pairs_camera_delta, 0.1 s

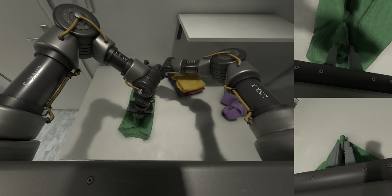R -66 -128 756, -62 7 78, 68 -46 57, 9. L -50 102 592, -19 57 80, 98 12 15, 24. Base. Head 0 54. Camera 572, 0 -58 -81

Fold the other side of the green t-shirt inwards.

R: position x=+6 y=-3 z=+3 rotation rx=+0.5 ry=+4.5 rz=-3.2 grip=+17 | L: position x=+5 y=+0 z=+0 rotation rx=+0.0 ry=+2.9 rz=-2.1 grip=+5 | head pan=+0.0 tilt=-0.1
